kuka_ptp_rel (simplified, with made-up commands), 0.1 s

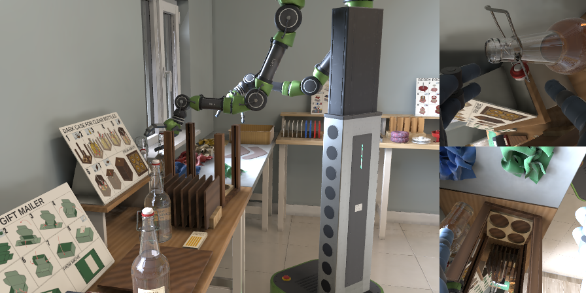R joints -35 28 70 40 -58 156, 536 235 1084, -19 37 -91, -56 -80 -21, 126, tips 0 -75 145, 12 74 146, -12 74 146. L joints 51 16 78 -11 -76 34, 398 758 1032, 8 87 -49, -5 -49 -87, 69, tips 0 44 145, 12 -42 146, -12 -43 146. Torso joints 830. Base. Camera -1381 1469 1414, 84 -51 -21, -52 -85 -1

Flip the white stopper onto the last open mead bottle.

L: PTP_REL {A1 0.94, A2 1.69, A3 -3.71, A4 0.16, A5 2.16, A6 -0.57}
L: GRIP(69.2)
